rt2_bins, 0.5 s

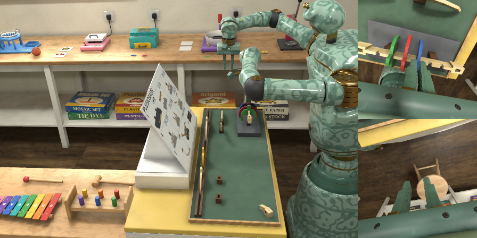R 524 -315 180, 0 0 -100, 100 1 0, 24. L 432 -53 122, 0 0 -100, 2 -100 0, 5. Base. Camera 516 1536 927, 13 -86 -49, -99 -12 -5

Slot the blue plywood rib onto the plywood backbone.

0 128 128 128 128 128 128 198 128 128 122 128 128 128 255 128 128 128
